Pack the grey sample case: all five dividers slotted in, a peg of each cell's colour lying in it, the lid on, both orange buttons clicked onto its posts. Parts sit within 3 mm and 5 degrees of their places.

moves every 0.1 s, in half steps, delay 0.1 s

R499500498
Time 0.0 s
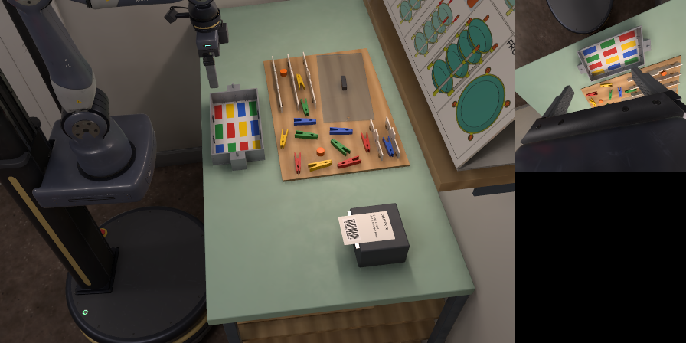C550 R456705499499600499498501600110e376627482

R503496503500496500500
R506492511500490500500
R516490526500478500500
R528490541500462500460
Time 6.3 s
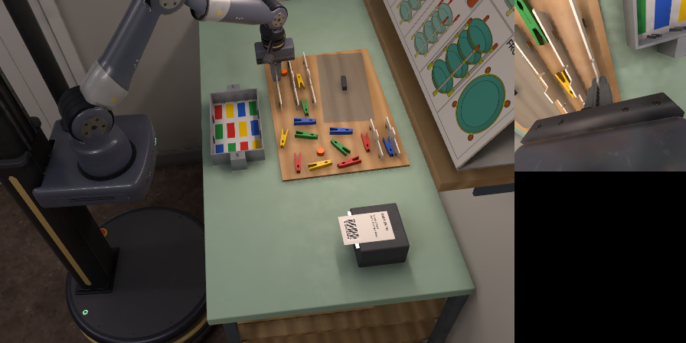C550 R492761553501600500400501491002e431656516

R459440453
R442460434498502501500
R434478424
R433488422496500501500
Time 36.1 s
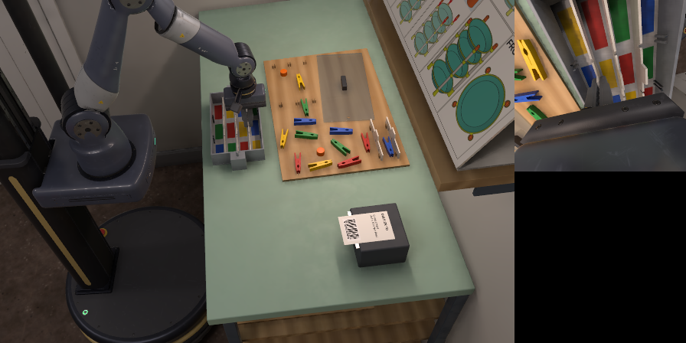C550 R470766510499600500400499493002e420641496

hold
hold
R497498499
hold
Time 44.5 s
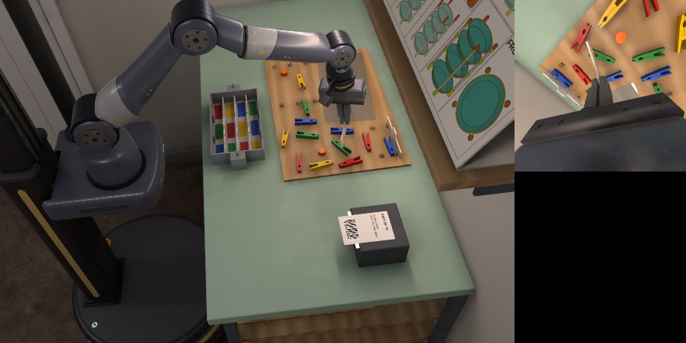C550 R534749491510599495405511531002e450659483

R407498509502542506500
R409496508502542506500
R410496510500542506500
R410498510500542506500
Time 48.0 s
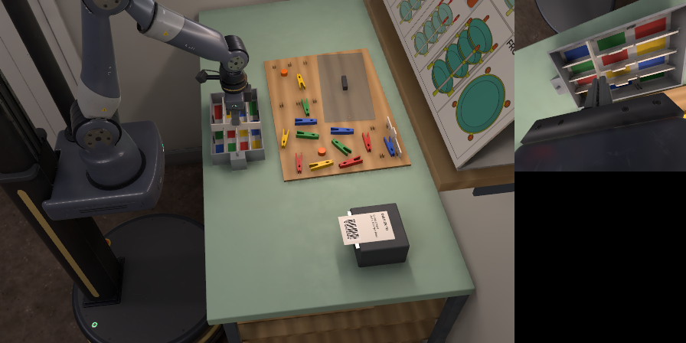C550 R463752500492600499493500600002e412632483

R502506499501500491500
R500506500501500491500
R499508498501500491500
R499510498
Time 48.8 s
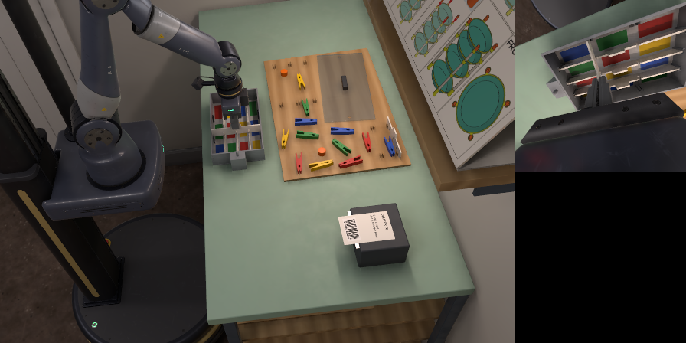C550 R463756499499600500493500600002e411632483

R500510500
R499512498
R499510498
R499510498
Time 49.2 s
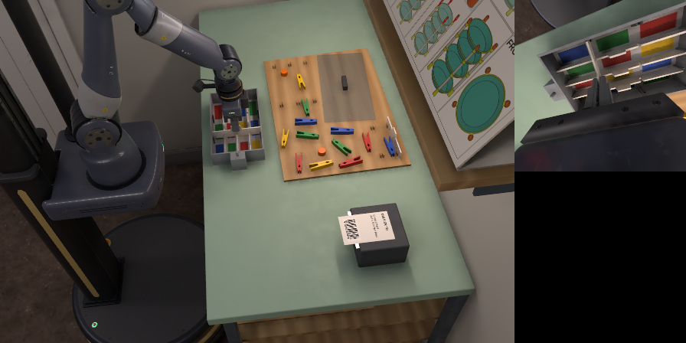C550 R463759499499600500493500600002e413633484

R499510498
R499510498
R500510500
R499510498
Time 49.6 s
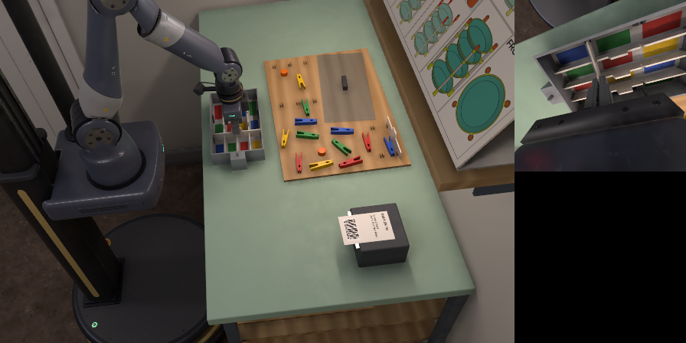C550 R462761499499600500493500600002e415634484

R499508498
R499508498
hold
hold
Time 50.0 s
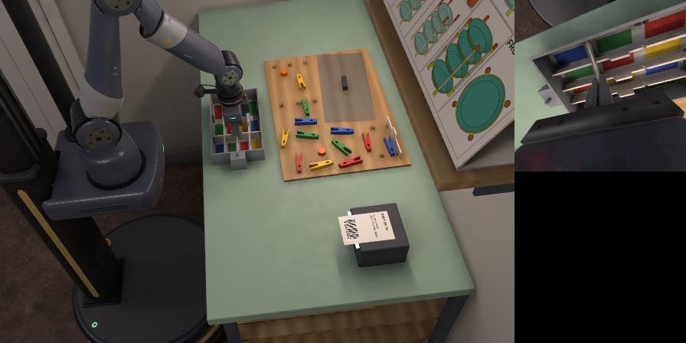C550 R462763499499600500493500600002e417634485

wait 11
R499500498500500500510
hold
hold
R500498500
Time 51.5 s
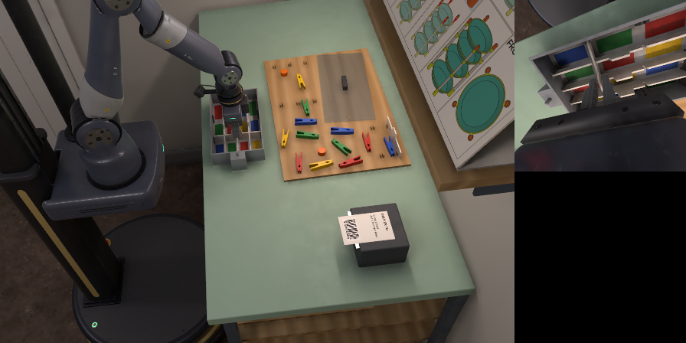C550 R462763499499600500493500600012e417634485

hold
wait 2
R499486498
R502470499
R516454498502508499500
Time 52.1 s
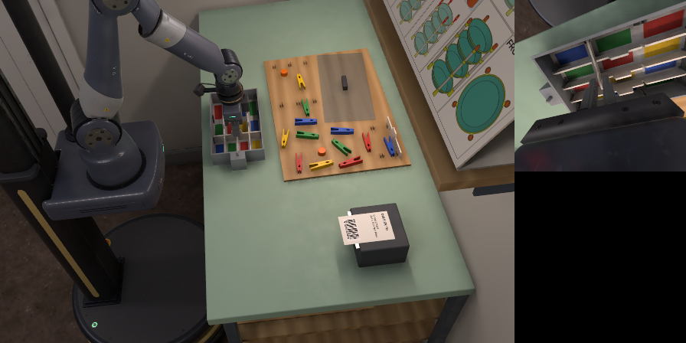C550 R463761499500600500493500600012e416634484

R535444496502516499510
R557454494504524500500
R574474494506532500500
R583486493508536499500
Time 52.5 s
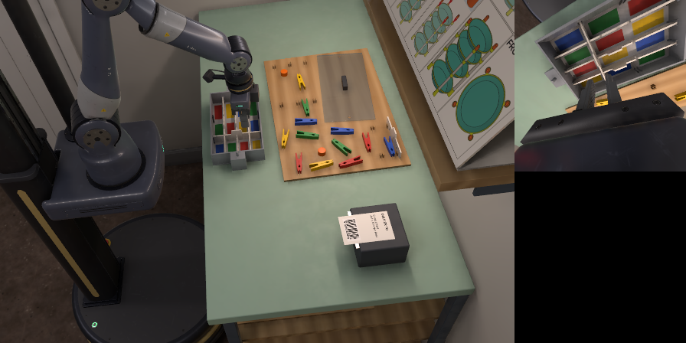C550 R472751499500600503507497600022e413633482

R583490493508534499500
R583494493508534497500
R583498493508534497500
R581498494508534497500
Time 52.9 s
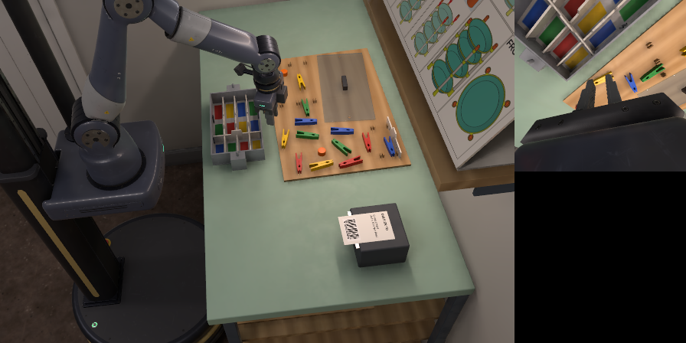C550 R491749498502600508533492594022e423637481

R583498493507534495500
R583496493504536494500
R583496493504536494500
R582498491507534495500
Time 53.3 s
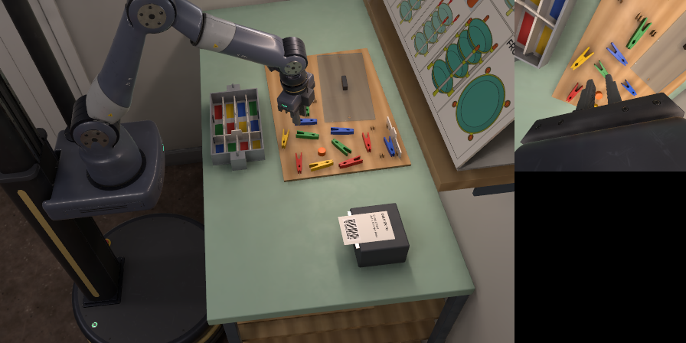C550 R509749496507599511557487581022e433643481

R582498491507534495500
R582496491506534493500
R583496493504534492500
R582496491504534492500
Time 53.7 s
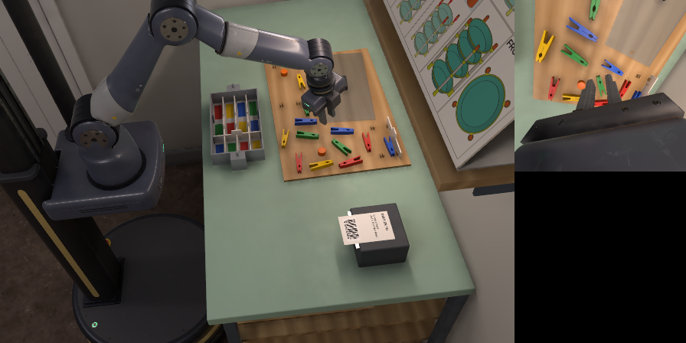C550 R528749495514598512575481563022e443651480

R582496491504534492500
R582496491504534492500
R582498491504534492500
R581498489504534492500
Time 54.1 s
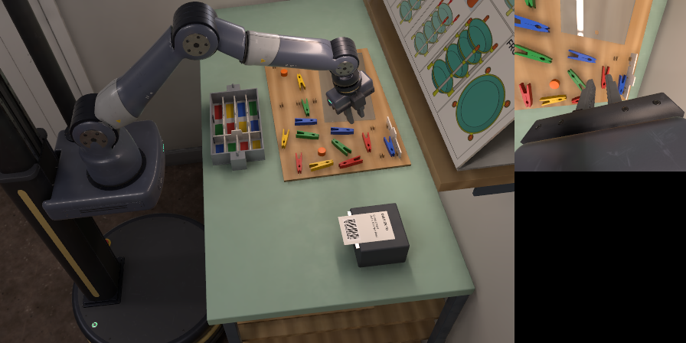C550 R546748493522597510588476541022e453661480

R581498489504534492500
R579502490501534491500
R574506492501530491500
R554508495500522494500
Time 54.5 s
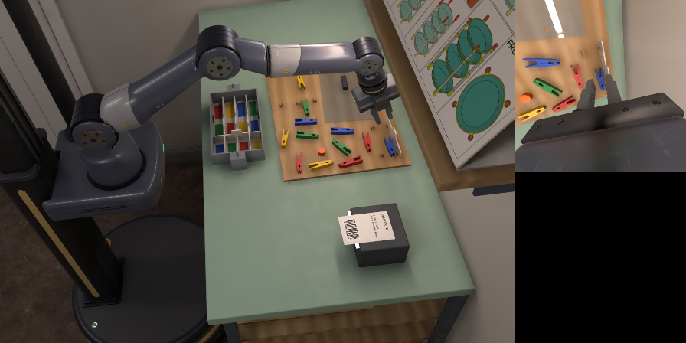C550 R564749491529596505594471517022e463677480

R528510496500512496500
R512504498501506497500
hold
hold
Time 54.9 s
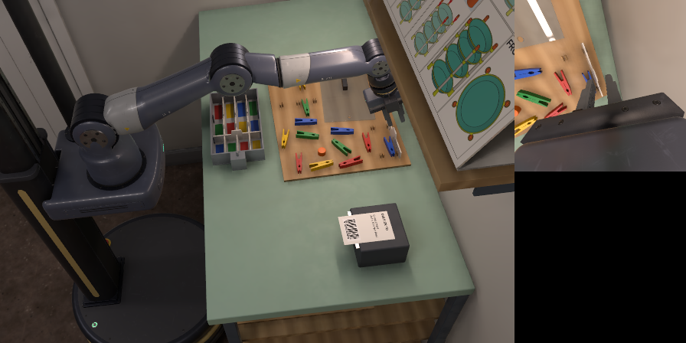C550 R571751490531595503595469508022e468690481

hold
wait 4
R496498500
hold
R497498499
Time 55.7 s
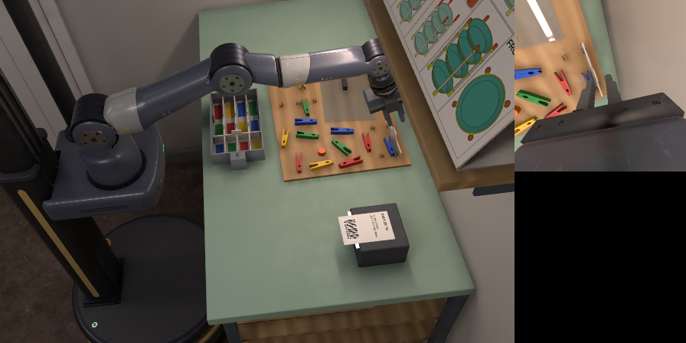C550 R570751490531595503595469508022e468689481

hold
hold
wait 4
R499510498
R499522498
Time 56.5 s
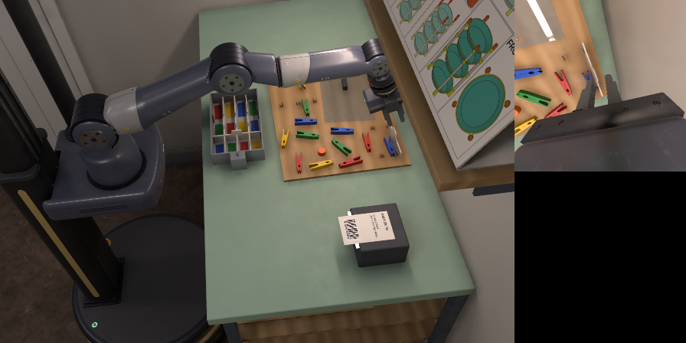C550 R570751490531595503595469508022e468689481

R501538497500498500500
R501544497
R499538498
R499524498
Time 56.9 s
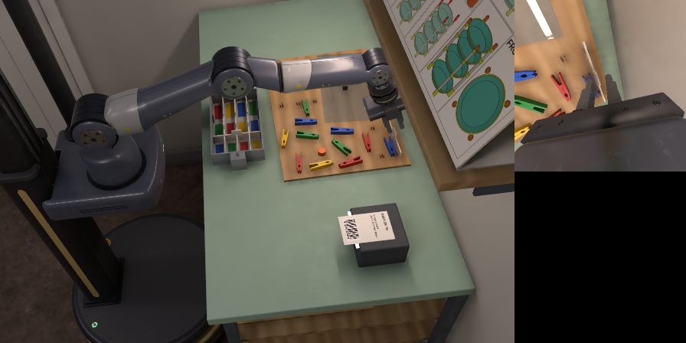C550 R571758490531595503595469509022e469692481

R497512499
hold
hold
R500496500500500500497
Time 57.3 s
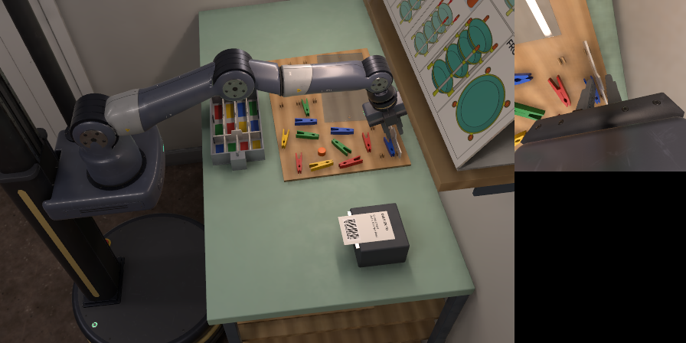C550 R571762490531595503595469509022e469693481

hold
R497498499500500500497
hold
R497498499500500500497
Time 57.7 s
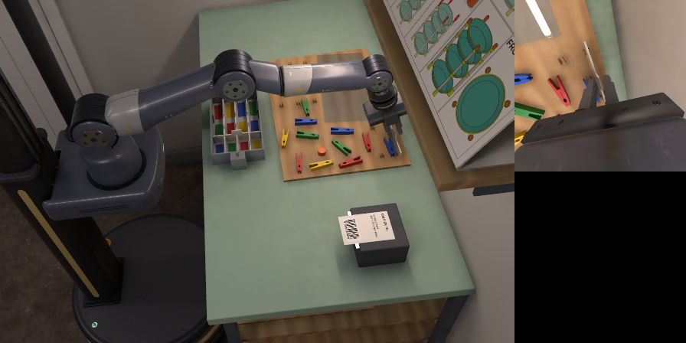C550 R571762490531595503595469509016e469694481

hold
R497500499500500500497
hold
R497498499500500500497
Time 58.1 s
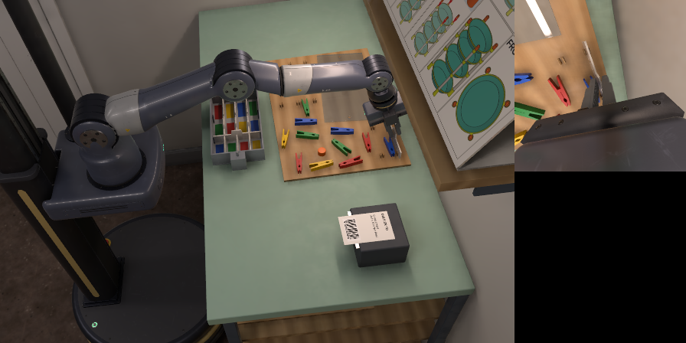C550 R571762490531595503595469509010e469694481

hold
hold
hold
hold
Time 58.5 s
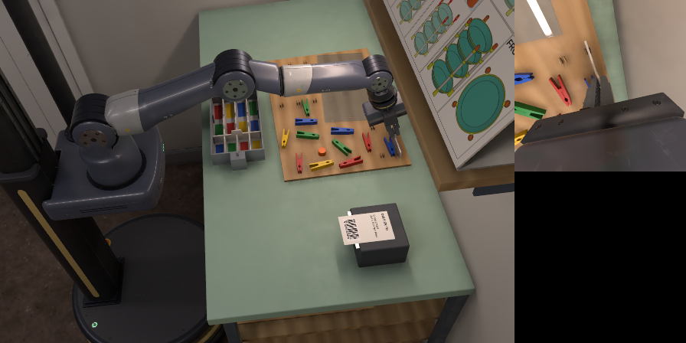C550 R571762490530595503595470509005e469694481

hold
R500484500
R498468501
R481446505500494500500
R461438510501484502497
R438448516501474504500
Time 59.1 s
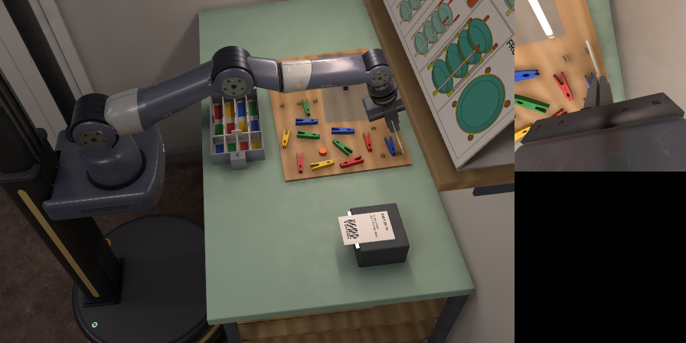C550 R569756490530595503595470511003e468689481

R421470523500468506500
R417484524498468507500
R449492512500482504500
R482496502501494502500
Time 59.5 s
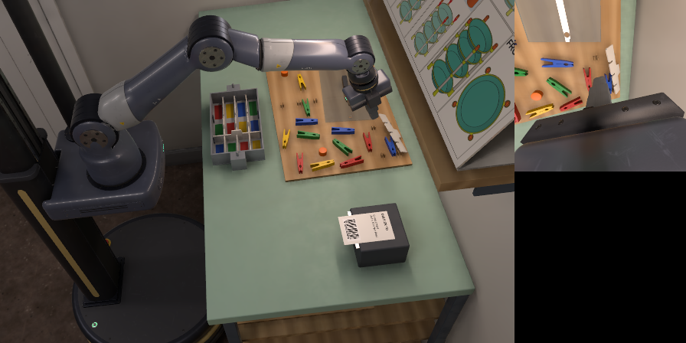C550 R554748495525596509591473531000e458669481

R497500499
hold
hold
hold
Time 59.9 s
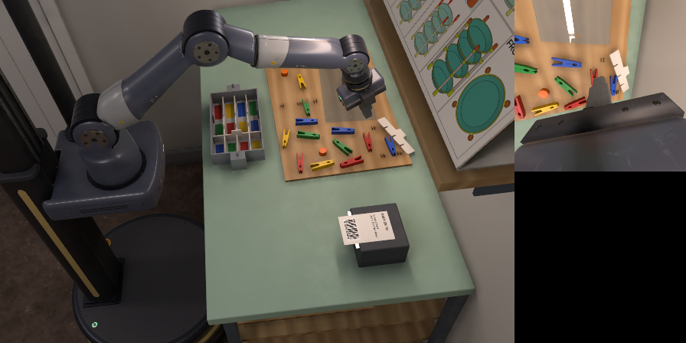C550 R552748495524597510591474534000e457667481

hold
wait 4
R504492494494498500500
R510484486485496501500
R520488478475496503500
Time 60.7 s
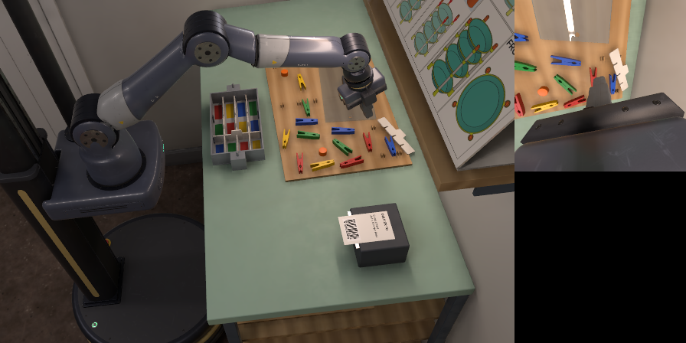C550 R553747495524597507590475535000e457668481

R528496471469494503500
R531500467465492502500
R530504466462492501534
R529526470467494502500
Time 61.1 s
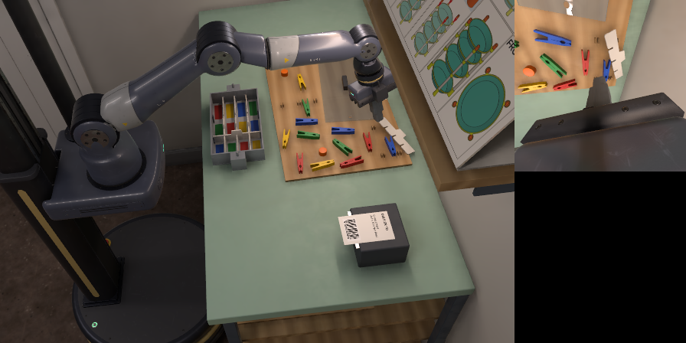C550 R559746488522596485589487544000e462677485

R525544474473494501500
R515544482483496500500
R504532492
R499518498497500499500
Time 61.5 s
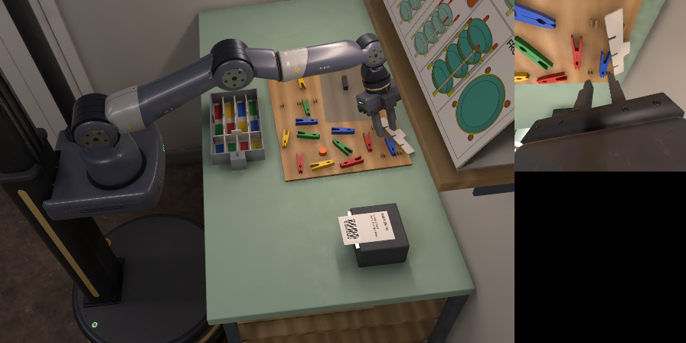C550 R564755484522593470587496549034e468692488

hold
hold
hold
B500504500
B500516499
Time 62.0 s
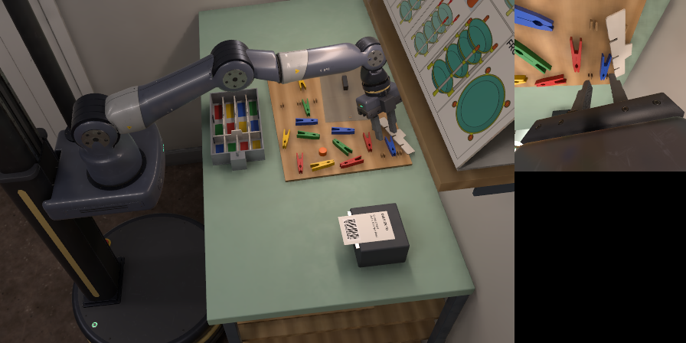C550 R564757484522593469587496549034e468693488

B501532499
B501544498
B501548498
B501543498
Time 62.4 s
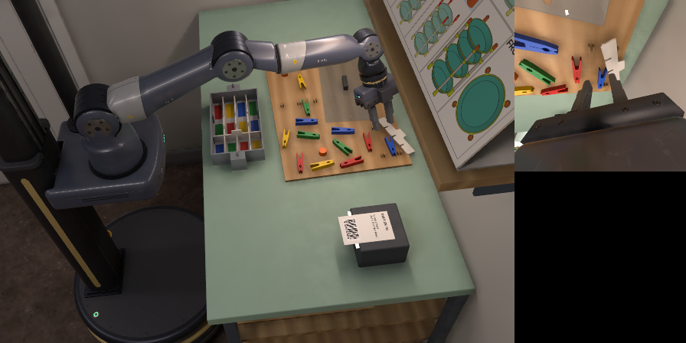C550 R563757495522593469587496549034e467693500

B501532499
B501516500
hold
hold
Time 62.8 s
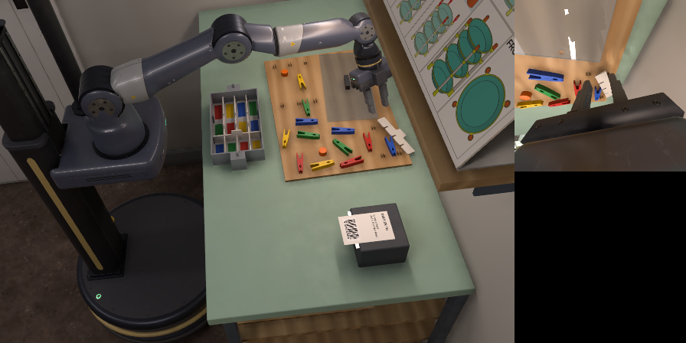C550 R563757509522592469587496548034e467693513

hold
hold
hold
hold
